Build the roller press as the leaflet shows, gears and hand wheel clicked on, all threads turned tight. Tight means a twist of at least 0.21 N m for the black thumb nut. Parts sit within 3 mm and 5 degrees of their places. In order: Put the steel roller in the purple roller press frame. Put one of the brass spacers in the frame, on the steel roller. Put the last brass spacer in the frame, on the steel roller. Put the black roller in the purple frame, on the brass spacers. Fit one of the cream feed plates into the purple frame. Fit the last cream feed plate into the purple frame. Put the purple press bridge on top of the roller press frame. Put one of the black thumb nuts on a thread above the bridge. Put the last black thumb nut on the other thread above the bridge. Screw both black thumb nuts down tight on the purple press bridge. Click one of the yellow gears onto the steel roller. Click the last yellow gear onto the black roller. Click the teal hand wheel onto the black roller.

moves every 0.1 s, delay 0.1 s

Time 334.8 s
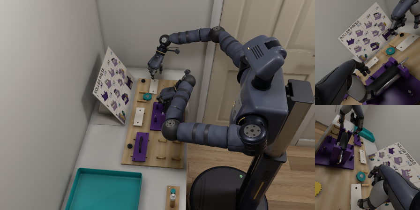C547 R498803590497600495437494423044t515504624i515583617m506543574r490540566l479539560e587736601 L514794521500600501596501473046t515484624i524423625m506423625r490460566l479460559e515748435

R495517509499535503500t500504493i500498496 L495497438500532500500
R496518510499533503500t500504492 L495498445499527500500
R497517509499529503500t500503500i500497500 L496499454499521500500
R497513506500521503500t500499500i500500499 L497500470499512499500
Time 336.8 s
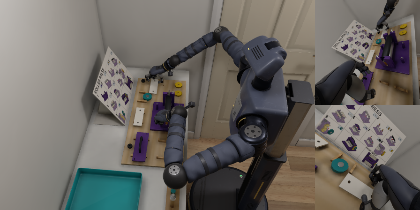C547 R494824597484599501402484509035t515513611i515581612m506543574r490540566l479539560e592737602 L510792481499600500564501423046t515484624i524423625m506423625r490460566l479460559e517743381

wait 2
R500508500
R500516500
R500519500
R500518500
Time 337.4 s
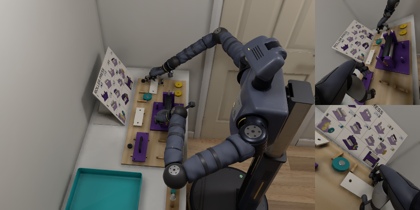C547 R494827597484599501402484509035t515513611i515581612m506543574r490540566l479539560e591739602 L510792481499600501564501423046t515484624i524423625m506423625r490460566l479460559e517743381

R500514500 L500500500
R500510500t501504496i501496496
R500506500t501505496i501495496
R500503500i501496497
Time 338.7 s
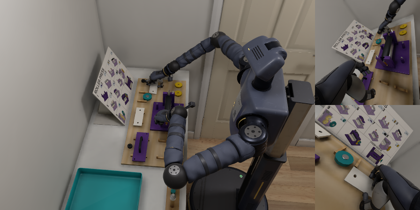C547 R494835597484599501402484509028t516517607i516577607m506543569r490541561l478540556e589744601 L510792481499600501564501423046t515484624i524423625m506423625r490460566l479460559e517743381

R500498501
R500494501m500501499r500500499l501500499
R500490500t500504499i501495499
R500488499501500500500t500505499i501495499m500500498
R504484498501500498500i501494499m500500498r500501498l500500499
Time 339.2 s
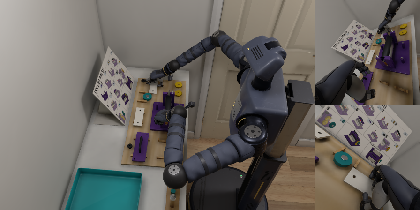C547 R494833598485599501402484509028t516518607i516577607m506544568r490541561l479540555e590743601 L510792481500600500564501423046t515484624i524423625m506423625r490460566l479460559e517743381

R510481496502500495500
R523491492503500491500t501507498i501493498m500501498r500501498l500501498
R534505488504500489500
R530513490503500491500t500507498i501492498m500500497r500501498l500501498
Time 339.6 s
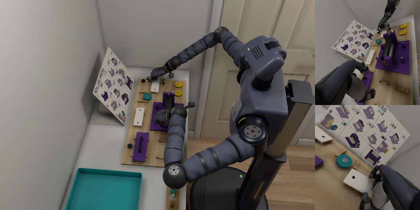C547 R497826597489599504401489509028t516518607i516577608m506544566r490542559l478541554e593737603 L510792481500600501564501423046t515484624i524423625m506423625r490460566l479460559e517743381

R519515494502500495500e501502500
R509513497
R502510498
R500507500
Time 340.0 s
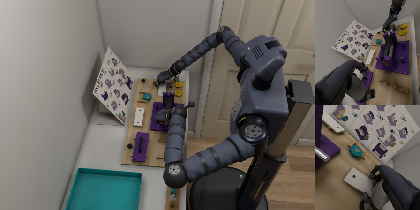C547 R509832593500600508400500509028t517518607i516577608m506544563r490543557l478542552e596737604 L510792481499600500564501423046t515484624i524423625m506423625r490460566l479460559e517742381

R500506500t500505499i501494499m500501500r500500499
Rt500502500i500498500m500501500
Rt500499500i500501500m500499500r500500501
R501504501t500498501i500502502m500499500r500500501
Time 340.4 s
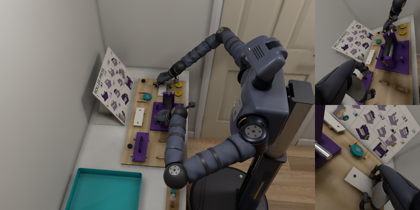C547 R508833593500600508400499509028t517518607i516577607m506545563r490543556l478542552e595738603 L510792481499600501564501423046t515484624i524423625m506423625r490460566l479460559e517742381

R501502501t499496503i499504505
Rt499496504i499504506
Rt499496505i499503505m500499505r500498503l501498503
Rm500500506r500498504l500499503
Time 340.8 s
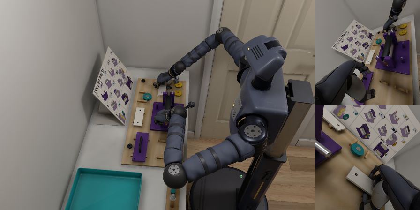C547 R509834593501600508400500509034t516514609i515581612m506544563r490543557l478542552e595738603 L510792481500600500564501423046t515484624i524423625m506423625r490460566l479460559e517742381

Rm500500506r500497504l500498505
R500500500i500502501m500500506r500498503l500500503
R500490500i500503501m500500505r500500502l500500503
R500477500r500500502l501500502
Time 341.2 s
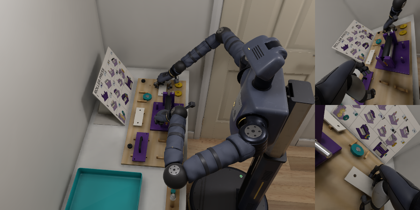C547 R509834593500600508400500509036t515512613i515581614m506544570r490540562l478540556e596738603 L510792481499600501564501423046t515484624i524423625m506423625r490460566l479460559e517742381

R499462499i500500499r500500502
R499457498i500499498r500500502
R500475498500501500500l500500501
R500499499i500499499r500501501
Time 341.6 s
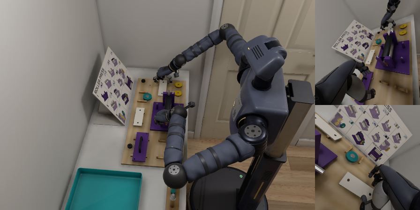C547 R508819593500600508400500509037t515512613i515583614m506544574r490539565l479540558e601733605 L510792481499600501564501423046t515484624i524423625m506423625r490460566l479460559e517742381

R499508500r500501501l500499501
R498506500
R500503500
hold
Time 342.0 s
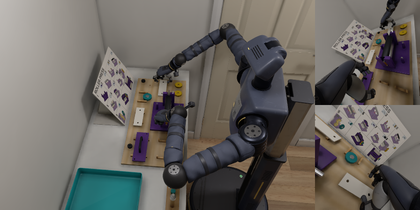C547 R508820593500600508401500510037t515512613i515582613m506544574r490540566l478539560e601733605 L510792481500600500564501423046t515484624i524423625m506423625r490460566l479460559e517742381

hold
R500500500
Ri500500501
Rt500498502i500503504m500500504
Rt502491508i502511510m499504523
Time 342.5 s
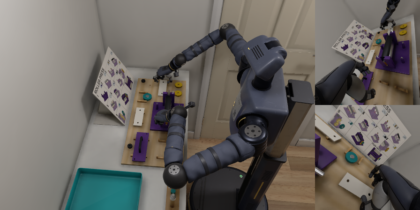C547 R508820593500600508401500510037t515512613i515582613m506544574r490540566l478539560e601733605 L510792481499600501564501423046t515484624i524423625m506423625r490460566l479460559e517742381

Rt503484510i504518510m498527543
Rt498481507i507517506m499552544
Rt499486502i506507502m500555525
Rt500494500i505504500m502534506
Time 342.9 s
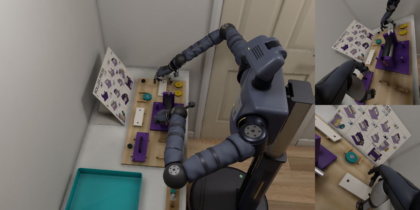C547 R508820593500600508401500510075t517495623i519602625m504569619r490540566l478539560e600733605 L510792481499600501564501423046t515484624i524423625m506423625r490460566l479460559e517742381

Rt500497500m502516500
Rm501506500
hold
Rt500511501i500491501m500493500
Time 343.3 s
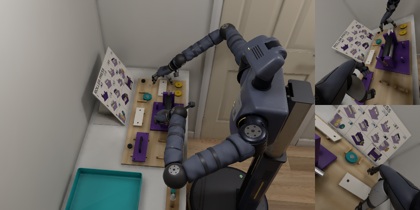C547 R508820593500600508401500510096t516488623i524606624m506605625r490540566l478539560e600733605 L510792481499600501564501423046t515484624i524423625m506423625r490460566l479460559e517742381

R500502500t500517501i500485501m500488500
R500504500t500515501i500487501m500489500
R500505500501500499500t500511500i500489500m500488500
R500505500i500496500m500489500
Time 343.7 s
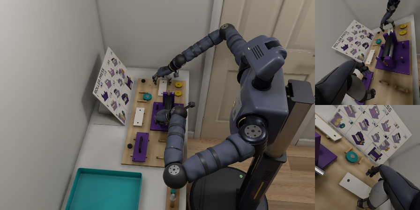C547 R508821593501600508401500510074t516504624i524591626m506594625r490540566l479539560e600734605 L510792481499600501564501423046t515484624i524423625m506423625r490460566l479460559e517742381

R500505500500500500500i500497500m500495500
R500505500t500502500i499500500
R500505500t500506500i500497500m500499500r500500499l500501499e497498500
R500505500t499500500i500501500m500499500r499500500l501500500
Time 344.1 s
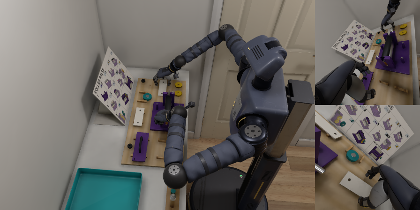C547 R508824593501600508401500510063t516509624i524587626m506587625r490540566l478539560e599734604 L510792481499600501564501423046t515484624i524423625m506423625r490460566l479460559e517742381

R500504500t500504500i500498500m500497500
R500505500500500499500t500498500m500499500r500500501
R500509500t500498500
R500512500t500504500i500496500m500495500
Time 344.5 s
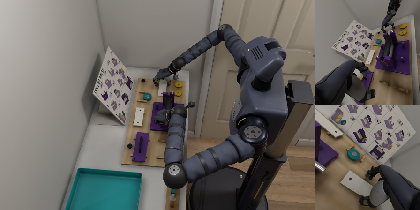C547 R508826593502600508401501510058t515511624i524585626m506585626r490540566l479539560e597734604 L510792481499600501564501423046t515484624i524423625m506423625r490460566l479460559e517743381

R500513499t500505500i500496500
R500511499i500496500m500495500
R500506500t500504500i500495500m500495500
Rt500504500i500495500m500495500
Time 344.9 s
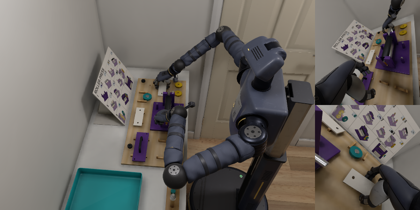C547 R508831593501600508400501510050t515515624i523580626m506579626r490540566l479539560e595737604 L510792481499600501564501423046t515484624i524423625m506423625r490460566l479460559e517743381

Rt500499500i500495500m500499500
Ri500495500
R502501500i500494500
R503497500 L500500500
R502492500t500504500i500499500m500498500
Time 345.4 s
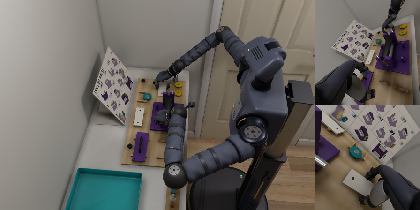C547 R508831593501600508401500510049t515514624i524577626m506578626r490540566l479539560e595737603 L510792481499600501564501423046t515484624i524423625m506423625r490460566l479460559e517743381

R500487500t500510499i500499499m500496499r500500498l500501498
R500481500t501514498i499497499m500494498r500500497l500500497
R500470498499500500500i499494499r500500497
R499457496i499493499m500493498r500500497l501500497
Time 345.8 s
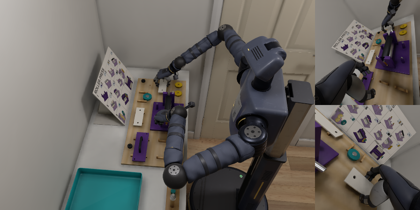C547 R508824593502600508401501510046t515516624i524577625m506577625r490540564l479539558e598735604 L510792481500600501564501423046t515484624i524423625m506423625r490460566l479460559e517743381

R498448489499499501500m500493499r500500497e514484502
R496446479498499501500r500500497l501501498e509484501 Le500497500
R494454465t501512499m500494499r500500497l500500498
R492466453498500500500
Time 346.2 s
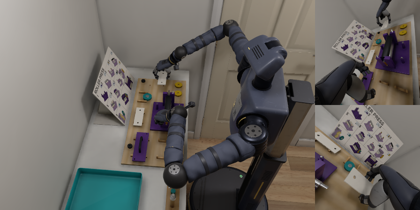C547 R507802586500600506400500509046t515516624i523576625m506576625r490540560l479540555e604728605 L510792481499600500564501423046t515484624i524423625m506423625r490460566l479460559e517742381

R489477446498500500500r500501497l500500498
R489488442498500500500e466491492
R489496440498500500500e462492490
R489502440498500501500t500512498r499501499l500501499e459497487
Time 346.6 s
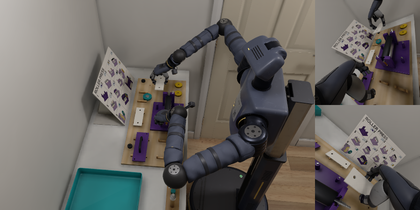C547 R503793561500600503400500509046t515516624i523576625m506576625r490541557l479540553e594725603 L510792481499600500564501423046t515484624i524423625m506423625r490460566l479460559e517742381

R490511441498499501500e455502482
R490519447
R493532460499500500500r500501499l500501499
R496538474
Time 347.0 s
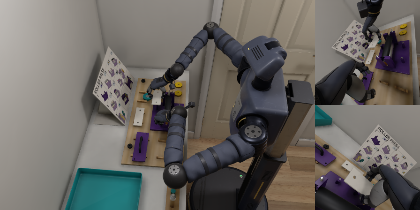C547 R499800537499600501400499509046t515516624i523576625m506576625r490541557l478541552e575725595 L510792481499600501564501423046t515484624i524423625m506423625r490460566l479460559e517742381

R498531488499500501500
R500519497
R501510500e498502499
R501505500e498500498
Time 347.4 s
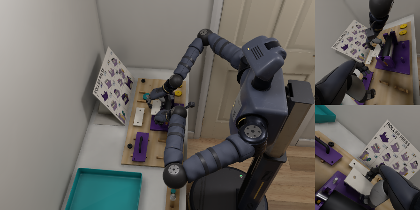C547 R498812532499600500400499509046t515516624i523576625m506576625r490542556l478541551e568733591 L510792481499600500564501423046t515484624i524423625m506423625r490460566l479460559e517742381

hold
hold
hold
hold
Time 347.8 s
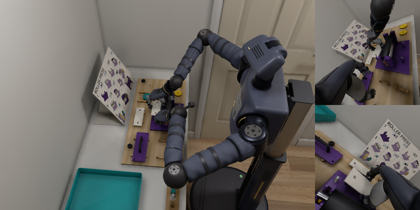C547 R498813532499600501400499509046t515516624i523576625m506576625r490542556l478541551e567733591 L510792481500600501564501423046t515484624i524423625m506423625r490460566l479460559e517742381

hold
R500499499503500500500
R499499498507500499500
R499500498509500499500
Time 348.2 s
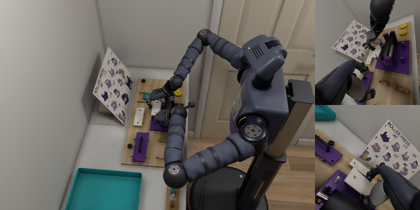C547 R498812532499600504400498509046t515516624i523576625m506576625r490542556l478541551e567733590 L510792481499600501564501423046t515484624i524423625m506423625r490460566l479460559e517742381

R499500498509500500500
R500499499508500500500
R500499499507500500500
R500499499505500500500
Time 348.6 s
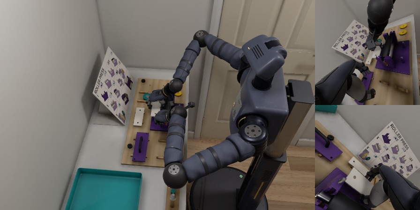C547 R498812532499599516400498509046t515516624i523576625m506576625r490542556l478541551e562733587 L510792481499600501564501423046t515484624i524423625m506423625r490460566l479460559e517742381

hold
R500500500
hold
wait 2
R501503500
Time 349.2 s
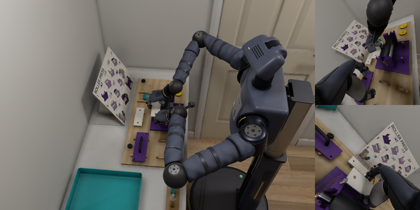C547 R498812532499598519400498509046t515516624i523576625m506576625r490542556l478541551e560733585 L510792481499600501564501423046t515484624i524423625m506423625r490460566l479460559e517742381

R501507500500500499500
R500509500
R500509499
R501506499
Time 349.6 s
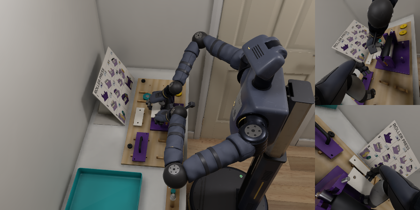C547 R498815532500598519400498509046t515516624i523576625m506576625r490542556l478541551e560734585 L510792481499600501564501423046t515484624i524423625m506423625r490460566l479460559e517742381

R500503500
R500502500
hold
hold
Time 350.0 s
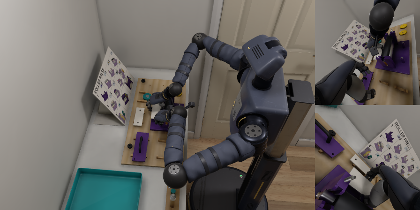C547 R498817532500598519400498509046t515516624i523576625m506576625r490542556l478541551e559735584 L510792481499600501564501423046t515484624i524423625m506423625r490460566l479460559e517742381

Rt501509499i500495500m500495499r500501500
Rt500503500i500498500m500498500
Rt500499500i500501500m500501500r500499500
Rt500498500i500502500m500502500r500499500
Rt500497500i500504500m500504500
Rt500496500i500504500m500504500
hold
R501499500t500497500
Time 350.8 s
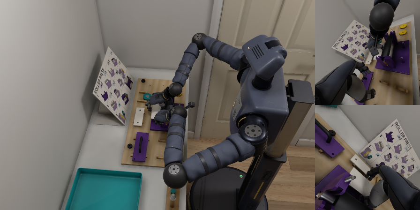C547 R498817532500598519400498509053t515512624i524580626m506580626r490542556l478541551e559735584 L510792481499600501564501423046t515484624i524423625m506423625r490460566l479460559e517742381

R501499500t500497500
hold
R501498500t500496500
R501489500e501491502
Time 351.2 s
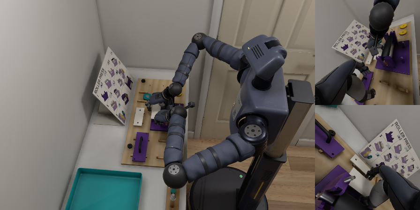C547 R498817532500598519400499509055t515511625i524581626m506581626r490542556l478541551e559735584 L510792481500600501564501423046t515484624i524423625m506423625r490460566l479460559e517742381

R500479500t500494499i500503500m500503500r500500502l500499501e501484502
R494472499498500500500r500500504l500499503
R485473499496500500500r500499503
R467490499493500500500t500501501r500499506l501499505
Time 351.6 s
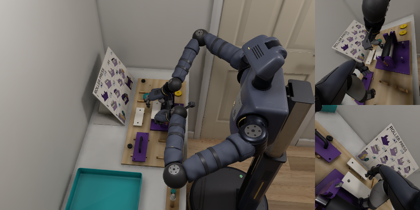C547 R496807531500598517400499509063t515506624i524584626m506584626r490542559l478540553e560730585 L510792481499600501564501423046t515484624i524423625m506423625r490460566l479460559e517742381

R451508498490500500500t500503501
R450521497489500500500r500499504l500500503e483515483
R459525497491500500500t500502500r500500502l500500502e485517483
R475522498495500501500r500500502e489515487
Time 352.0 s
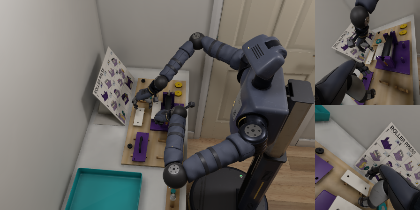C547 R477812530501600503400501509061t515508625i524584626m506584626r490540564l478540557e555732581 L510792481499600501564501423046t515484624i524423625m506423625r490460566l479460559e517742381

R490518500497500501500e496511494
R498511500499500501500l501500501
R499505500
hold
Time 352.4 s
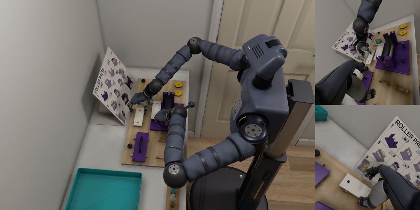C547 R472818529501600500400501509060t515509625i524584626m506584626r490540566l479539559e552737577 L510792481499600501564501423046t515484624i524423625m506423625r490460566l479460559e517741381

R500501500
hold
hold
R500508500
R500517500
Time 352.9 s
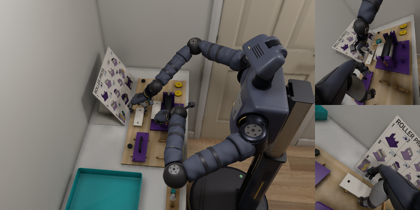C547 R472819529500600500400500509060t515509625i524584626m506584626r490540566l479540559e552738577 L510792481499600501564501423046t515484624i524423625m506423625r490460566l479460559e517742381

R500521500
R501520500t500504500i500496500m500496500
R501515500t500505500m500495500
R500511500i500495500m500495500
